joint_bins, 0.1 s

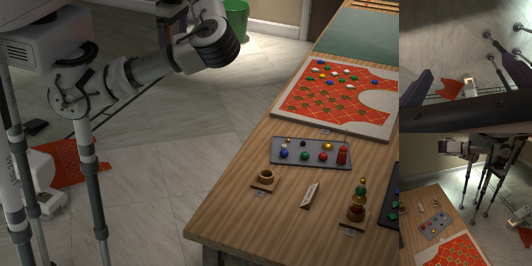R joints -12 112 -67 118 -60 98 -43, 316 363 258, 0 0 -100, 0 -100 0, 110. Torso joints 545. Camera 977 -890 907, -35 75 -56, 91 42 0

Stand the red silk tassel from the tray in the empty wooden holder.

128 128 128 128 128 128 128 162 128
